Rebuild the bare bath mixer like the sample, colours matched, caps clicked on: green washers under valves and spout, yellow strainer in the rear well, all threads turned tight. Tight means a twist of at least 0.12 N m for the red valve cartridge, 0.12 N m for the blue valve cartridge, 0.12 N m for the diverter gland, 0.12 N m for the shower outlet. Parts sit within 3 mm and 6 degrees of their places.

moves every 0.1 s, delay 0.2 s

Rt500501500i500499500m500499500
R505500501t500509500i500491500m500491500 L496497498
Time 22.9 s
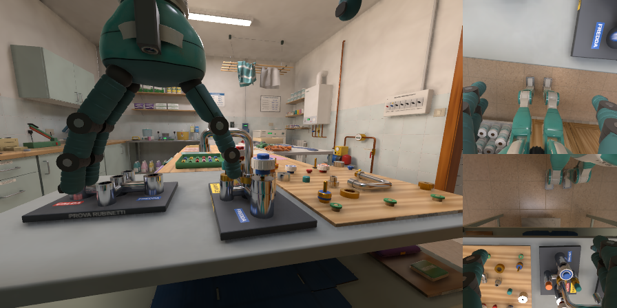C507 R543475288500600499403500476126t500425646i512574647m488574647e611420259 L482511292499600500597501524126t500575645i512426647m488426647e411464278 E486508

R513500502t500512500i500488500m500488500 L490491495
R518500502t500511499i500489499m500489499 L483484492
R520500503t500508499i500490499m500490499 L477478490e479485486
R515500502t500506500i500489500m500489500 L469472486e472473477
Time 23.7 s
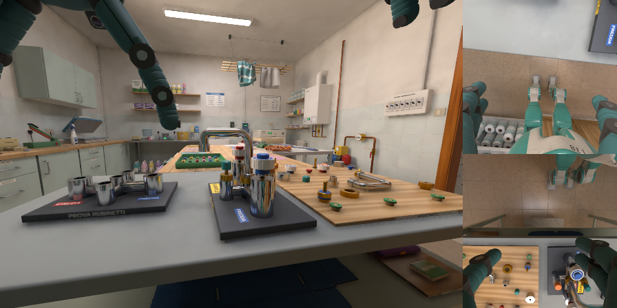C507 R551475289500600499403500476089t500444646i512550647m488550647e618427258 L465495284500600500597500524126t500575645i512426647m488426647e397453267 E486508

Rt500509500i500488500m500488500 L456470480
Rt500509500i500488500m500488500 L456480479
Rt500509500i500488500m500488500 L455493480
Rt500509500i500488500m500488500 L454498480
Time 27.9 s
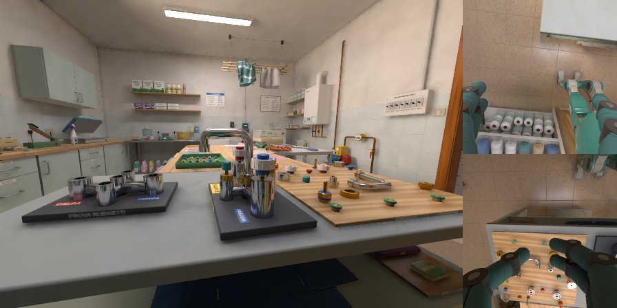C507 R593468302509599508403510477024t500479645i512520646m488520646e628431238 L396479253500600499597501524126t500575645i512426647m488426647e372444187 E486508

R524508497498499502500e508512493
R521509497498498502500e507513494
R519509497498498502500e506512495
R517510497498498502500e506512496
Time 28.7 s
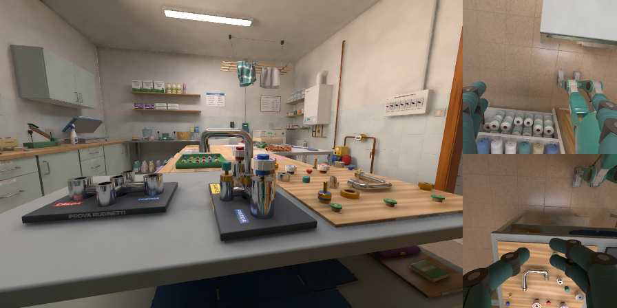C507 R612475300501600503404501472024t500479645i512520646m488520646e635442232 L396479253500600499597501524126t500575645i512426647m488426647e372444187 E486508

R506507499e502506500
R505505499499499501500e502505500
R503503499e501502500
Re501502500
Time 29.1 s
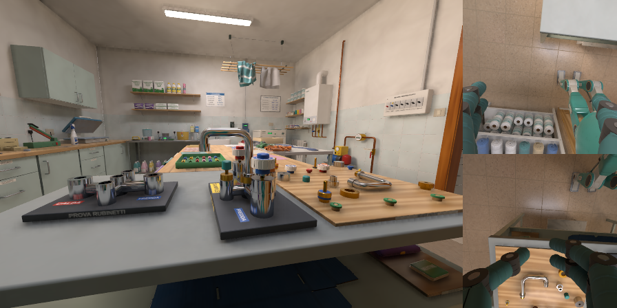C507 R615478299498600500405498470024t500479645i512520646m488520646e636445232 L396479253500600499597501524126t500575645i512426647m488426647e372444187 E486508

R500501500
hold
hold
hold
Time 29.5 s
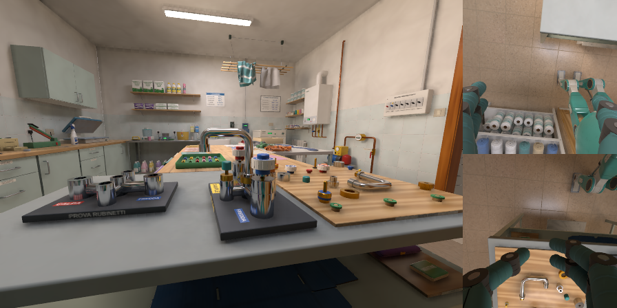C507 R616479299497600499405497469024t500479645i512520646m488520646e636447231 L396479253499600499597501524126t500575645i512426647m488426647e372444187 E486508

B501502501
B505507505
B510514510
B515520515
B519526519
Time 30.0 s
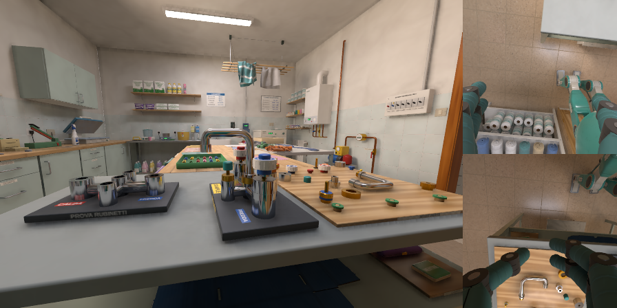C507 R616480299497600499405497469024t500479645i512520646m488520646e636447232 L396479253499600499597501524126t500575645i512426647m488426647e371445187 E486508

B522530523
B524533525
B525534525
B525534525
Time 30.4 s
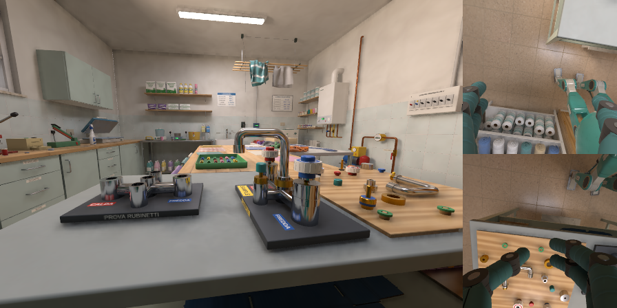C507 R616479299497600499405497469024t500479645i512520646m488520646e636447231 L396479253499600499597501524126t500575645i512426647m488426647e372444187 E486508

B523532524
B521529521
B517524518
B513519514
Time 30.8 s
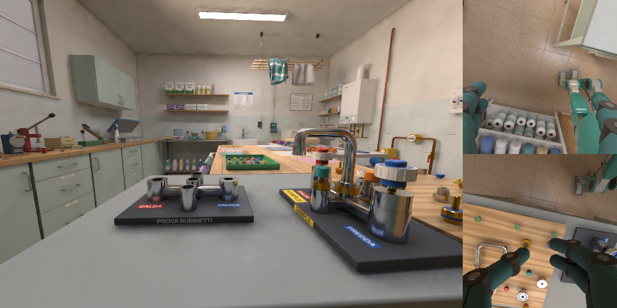C507 R616479299497600499405497469024t500479645i512520646m488520646e637447231 L396479253500600499597501524126t500575645i512426647m488426647e372444187 E486508

B509512509
B504505504
hold
hold
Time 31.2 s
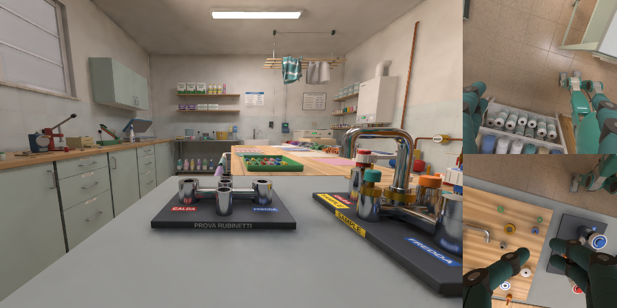C507 R616479299497600499405497469024t500479645i512520646m488520646e637447231 L396479253500600499597500524126t500575645i512426647m488426647e372444187 E486508

R501500499
hold
hold
hold
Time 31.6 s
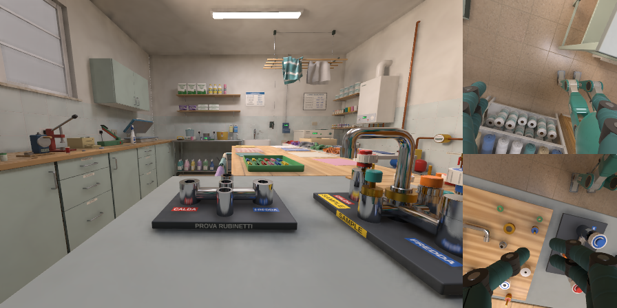C507 R616479299497600499405497469024t500479645i512520646m488520646e636447231 L396479253499600499597501524126t500575645i512426647m488426647e372444187 E486508

hold
E494503
E473513
E444528
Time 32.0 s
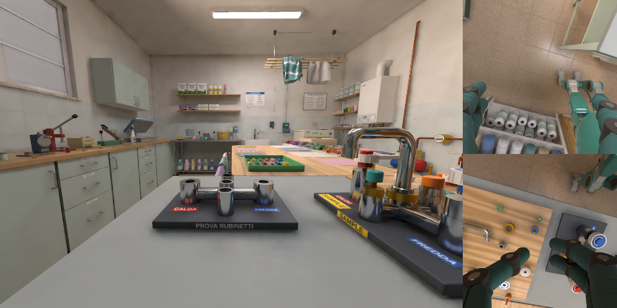C507 R616479299497600499405497469024t500479645i512520646m488520646e636447231 L396479253499600499597501524126t500575645i512426647m488426647e372444187 E486508

E420541
E415543
E432534
hold
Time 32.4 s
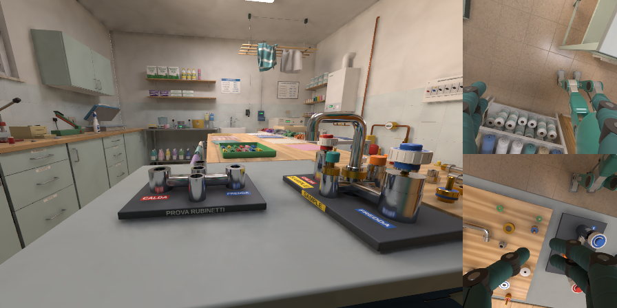C513 R601477319497600499413497452024t500479645i512520646m488520646e633444256 L394477232500600499591501542126t500575645i512426647m488426647e382442163 E476513

hold
hold
hold
hold
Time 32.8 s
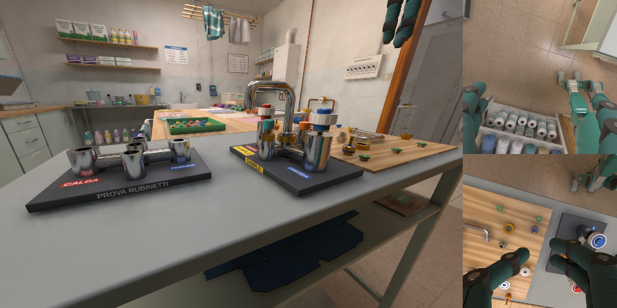C519 R578475339498600498426497433024t500479645i512520646m488520646e623442285 L395474208500600499579501561126t500575645i512426647m488426647e399440138 E463520

hold
hold
R500510500
R500522500
R501534500
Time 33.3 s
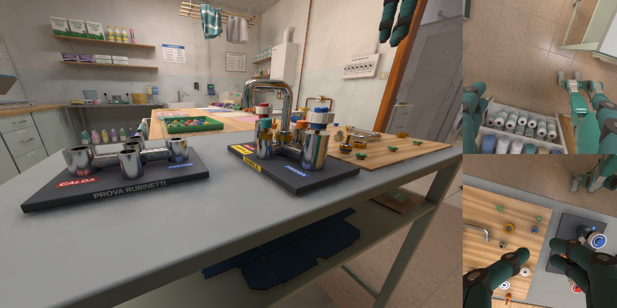C520 R576475340498600498426497432024t500479645i512520646m488520646e623442287 L395474207500600499579501562126t500575645i512426647m488426647e400440137 E462520

R501544499
R501554499e504503492
R500560499e503504496
R500560499e501502500
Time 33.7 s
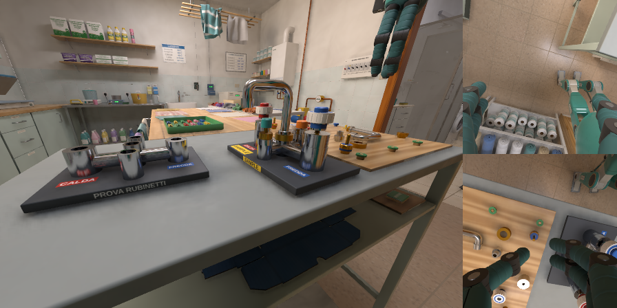C520 R577492340498600498426497433024t500479645i512520646m488520646e624442283 L395474207500600499579501562126t500575645i512426647m488426647e400440137 E462520

R501556499e499500503
R501546499e497500506
R500534499e497500507
R500518500e499500504
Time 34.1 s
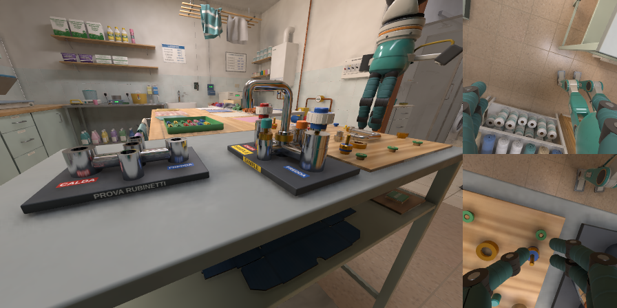C520 R577517339498600498426497433024t500479645i512520646m488520646e625443283 L395474207500600499579501562126t500575645i512426647m488426647e400440137 E462520

hold
hold
hold
R499505500
R499511500
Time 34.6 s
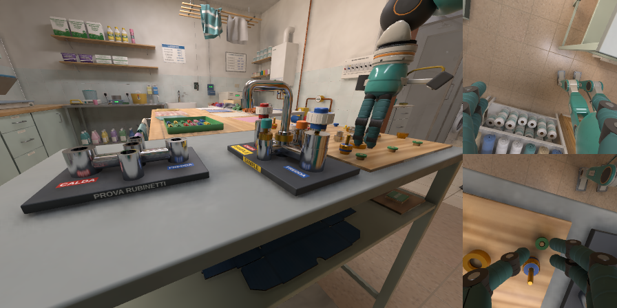C520 R577524339497600498426497433024t500479645i512520646m488520646e624443285 L395474207500600499579501562126t500575645i512426647m488426647e400440137 E462520

R499515499
R499515500
R499512500
R500508500
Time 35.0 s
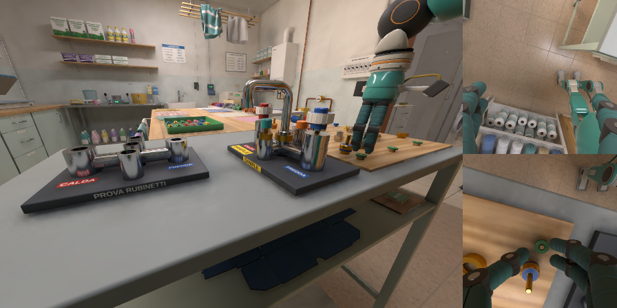C520 R577528339497600498426497432024t500479645i512520646m488520646e623443287 L395474207500600499579501562126t500575645i512426647m488426647e400440137 E462520

R500504500
hold
R500500500
hold
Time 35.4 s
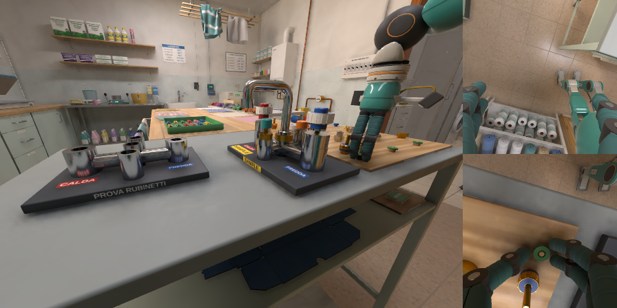C520 R577532339497600498426497433024t500479645i512520646m488520646e622443288 L395474207500600499579501562126t500575645i512426647m488426647e400440137 E462520

Rt500504500i500497500m500497500
Ri500496500m500496500
Rt500504500i500496500m500496500
Rt500504500i500496500m500496500
Rt500504500i500496500m500496500
Rt500504500i500496500m500496500
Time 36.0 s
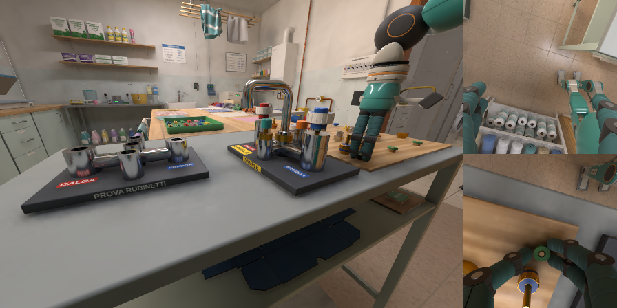C520 R577532339497600498426497433017t500482645i512516646m488516646e622443288 L395474207500600499579501562126t500575645i512426647m488426647e400440137 E462520

Rt500499500i500496500m500501500
Rt500503499i500499499m500498499
Rt500506497i500497498m500496498
hold
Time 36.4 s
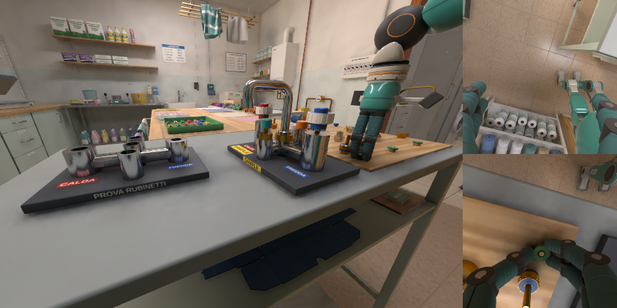C520 R577532339497600498426497433013t500484646i512514647m488514647e622443288 L395474207500600499579501562126t500575645i512426647m488426647e400440137 E462520

R500499500t500506498
R500493500i500496499
R498486500m500496499
R493476498
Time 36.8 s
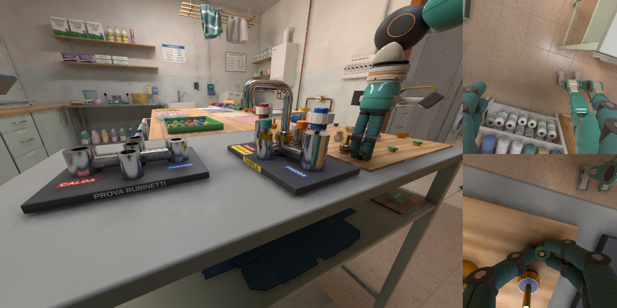C520 R577532339497600498426497433011t500486645i512514646m488514646e622443288 L395474207500600499579501562126t500575645i512426647m488426647e400440137 E462520

R485466497e502503497
R472459496e499504505
R460455495500499500500t500506497i500495498m500495498e493502516
R454454493t500507497i500494498m500494498e488501525
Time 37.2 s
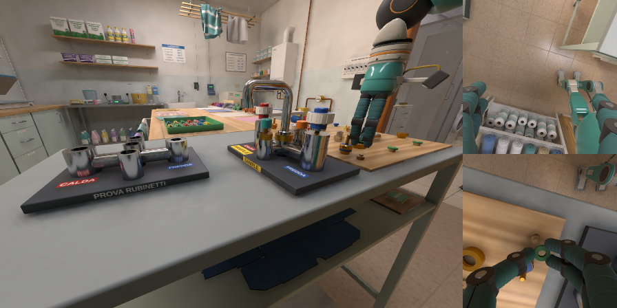C520 R573522338497600498426497432011t500486645i512514646m488514646e623443286 L395474207500600499579501562126t500575645i512426647m488426647e400440137 E462520

R453455493499499500500e484501531
R452456493
R451457493499499500500
R448462493500498501500
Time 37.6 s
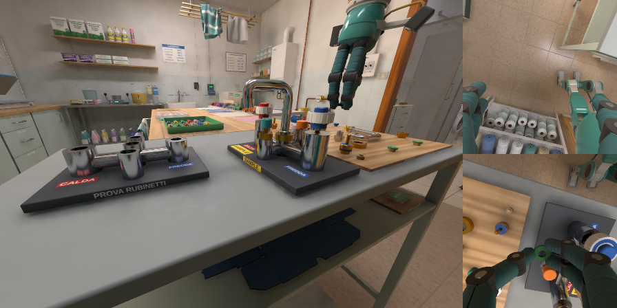C520 R555502335498600498427497431010t500486645i512513646m488514646e619443296 L395474207500600499579501562126t500575645i512426647m488426647e400440137 E462520

R445469492
R440481491499499500500
R436494491499499500500e445496538
R435503491
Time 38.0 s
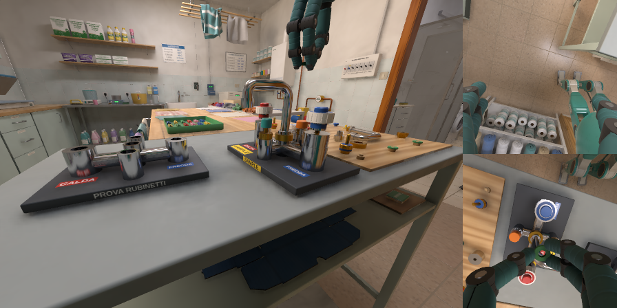C520 R532485332498600499429497430010t500486645i512513646m488514646e604442314 L395474207500600499579501562126t500575645i512426647m488426647e400440137 E462520

R436508491500498501500
R438516491
R439523492
R440526492500499500500
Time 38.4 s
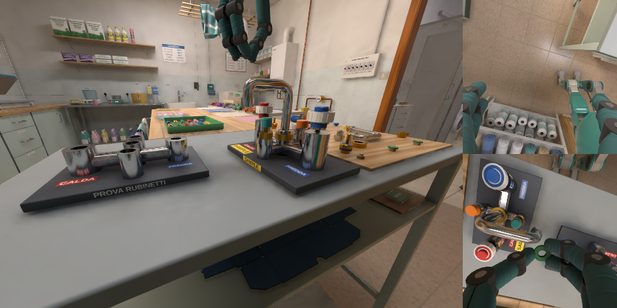C520 R504484328498600498430497429010t500486645i512513646m488514646e578441328 L395474207500600499579501562126t500575645i512426647m488426647e400440137 E462520

R441526492500498501500e443509507
R441526492e444509502
R440526492500499501500
R440527492
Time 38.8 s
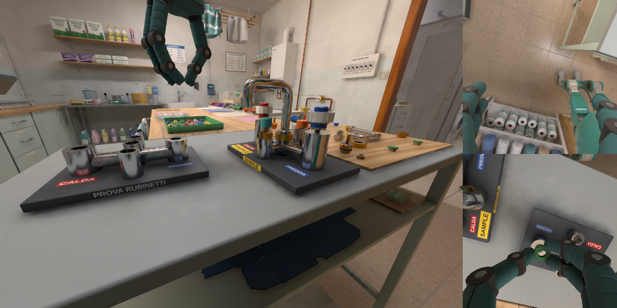C520 R477495325499600497431497427010t500486645i512513646m488514646e552445334 L395474207500600499579501562126t500575645i512426647m488426647e400440137 E462520

R441526492501498501500
R446525492
R452522494500499501500
R462517496500499501500
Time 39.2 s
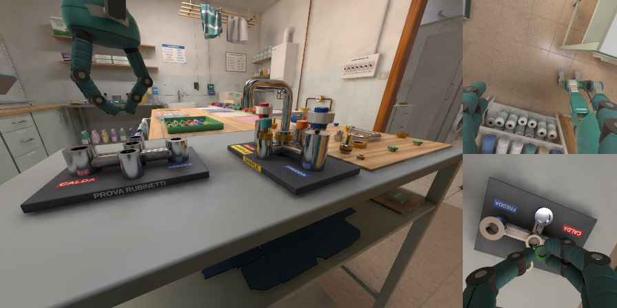C520 R451507321499600497433497426010t500486645i512513646m488514646e526451331 L395474207500600499579501562126t500575645i512426647m488426647e400440137 E462520

R472513497
R486507499
R496502500
hold
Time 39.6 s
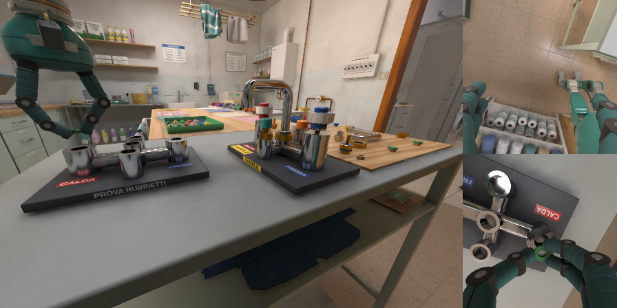C520 R434514318498600497434497425010t500486645i512513646m488514646e510456324 L395474207500600499579501562126t500575645i512426647m488426647e400440137 E462520

hold
hold
hold
R505503500499499501500
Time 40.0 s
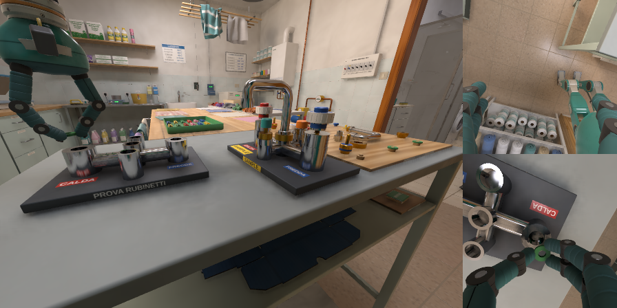C520 R433515318498600498434497425010t500486645i512513646m488514646e509456324 L395474207500600499579501562126t500575645i512426647m488426647e400440137 E462520

R510505499498499502500
R509506499498500502500
R504505499
R501505499
